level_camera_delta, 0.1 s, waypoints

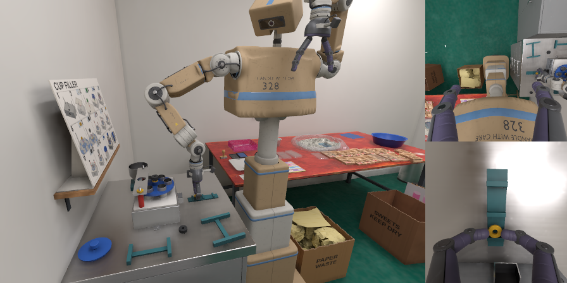R -71 524 831, 0 100 0, 24 0 -97, 18, tips 0 -19 130, 0 15 131. L 350 -30 771, 0 100 0, -97 0 -25, 126, tips 0 75 146, 0 -74 147. Base. Camera 1409, 0 30 95, 100 0 0

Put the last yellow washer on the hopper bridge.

R477456503500500500485t500503498i500495497 L500500500500500500500 B499500500
